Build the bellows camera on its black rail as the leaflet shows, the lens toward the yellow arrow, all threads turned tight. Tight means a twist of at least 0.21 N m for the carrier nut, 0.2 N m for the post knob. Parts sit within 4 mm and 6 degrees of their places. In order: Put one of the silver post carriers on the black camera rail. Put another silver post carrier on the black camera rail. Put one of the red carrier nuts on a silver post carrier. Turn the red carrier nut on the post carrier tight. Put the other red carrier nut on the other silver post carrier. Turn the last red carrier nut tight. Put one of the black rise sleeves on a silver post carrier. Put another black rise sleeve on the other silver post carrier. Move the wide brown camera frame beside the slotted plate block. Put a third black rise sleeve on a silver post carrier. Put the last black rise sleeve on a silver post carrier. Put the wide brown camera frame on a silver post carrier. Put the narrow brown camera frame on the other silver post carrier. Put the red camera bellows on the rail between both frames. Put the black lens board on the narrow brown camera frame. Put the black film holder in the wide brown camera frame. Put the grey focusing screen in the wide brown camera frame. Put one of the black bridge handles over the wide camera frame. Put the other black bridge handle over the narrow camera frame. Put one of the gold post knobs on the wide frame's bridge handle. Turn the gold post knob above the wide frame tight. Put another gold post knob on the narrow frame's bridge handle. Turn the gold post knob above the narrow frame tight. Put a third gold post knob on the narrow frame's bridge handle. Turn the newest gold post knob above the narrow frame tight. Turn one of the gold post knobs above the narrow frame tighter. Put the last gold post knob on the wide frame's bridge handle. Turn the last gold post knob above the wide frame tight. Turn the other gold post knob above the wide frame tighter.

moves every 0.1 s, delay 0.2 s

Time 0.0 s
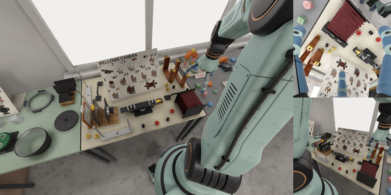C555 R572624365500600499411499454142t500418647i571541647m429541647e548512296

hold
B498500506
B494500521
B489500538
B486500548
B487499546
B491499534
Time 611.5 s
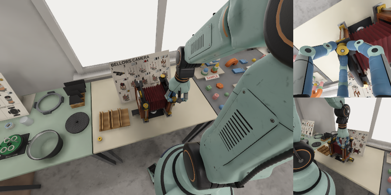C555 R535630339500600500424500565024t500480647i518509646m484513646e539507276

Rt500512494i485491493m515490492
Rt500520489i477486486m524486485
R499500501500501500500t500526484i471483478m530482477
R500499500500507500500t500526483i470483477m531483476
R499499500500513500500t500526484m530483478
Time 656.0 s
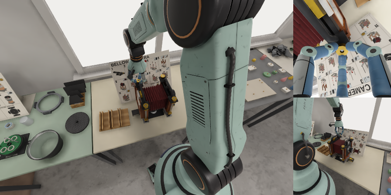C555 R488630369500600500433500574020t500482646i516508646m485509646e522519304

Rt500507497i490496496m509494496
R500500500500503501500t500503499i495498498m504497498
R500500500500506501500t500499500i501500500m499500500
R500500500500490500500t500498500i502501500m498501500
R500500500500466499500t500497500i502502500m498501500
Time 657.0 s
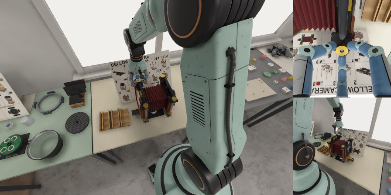C555 R488630369500600500401500513027t500478646i518510646m482511646e522519304

R500500500500485500500m499501500
Ri501501500m499500500
hold
R500500500500500500500
R500500500500498500500t500504500i496498500m504498500
R500500500500496500500i496498500
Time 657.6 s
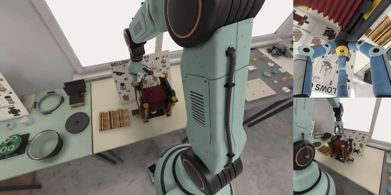C555 R488630369500600500404500471029t500477646i520511646m481511646e522519304

R500500500500496500500t500505500i496498500m504498500
R500500500500500500500t500499500i496498500m500500501
R500500500500513500500t500501500i500499500m501499500
R500500500500532500500t500505498i495497497m507496497
R500500500500545500500t500510496i489494494m512493494
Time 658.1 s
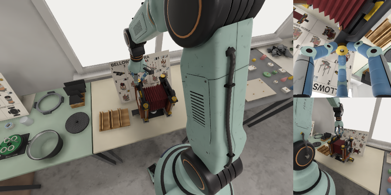C555 R488630369500600500406500467023t500480647i516510647m483510647e522519304

R500500500500549500500t500511495i486493493m513492493
R500500500500550500500t500512494i485493492m513492492
R499500500500550500500t500513494i484493491m515491491
R499500500500540500500
R500499500500521501500i484493492
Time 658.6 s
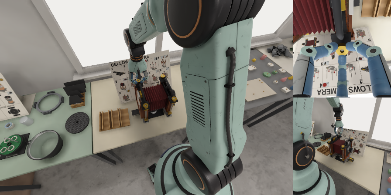C555 R488630369500600500415500552020t500482646i516508646m485509646e522519304

Rt500510496i487495494m512492494
Rt500509496i488496494m510493494
Rt500508496i489496495m510493495
hold
Rt500508497i490496496m509494496
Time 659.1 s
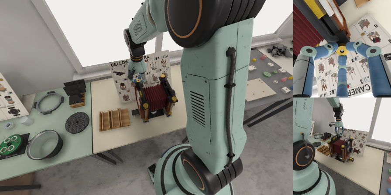C555 R488630369500600500432500574020t500482646i516508646m485509646e522519304

R500500500500503500500t500504499i495498498m504497498
R500500500500506500500t500499500i501500500m499500500
R500500500500490500500t500498500i502501500m498501500
R500500500500466499500t500497500i502502500m498501500
R500500500500452499500
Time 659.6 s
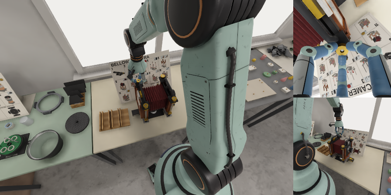C555 R488630369500600500434500575023t500480647i517508646m483510647e522518304

R499500500500448500500
R500500500500447500500m499501500
R500500500500448500500i501501500
R500500500500463500500t500499500m499501500
R500500500500484500500i501501500m499500500
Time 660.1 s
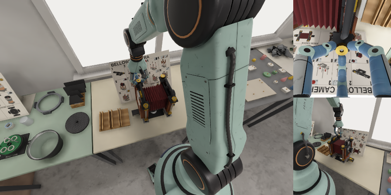C555 R488630369500600500400500493027t500478647i518510646m482511647e522519304

Rm499500500
hold
hold
R500500500500497500500t500505500i496498500m505497500
R500500500500495500500
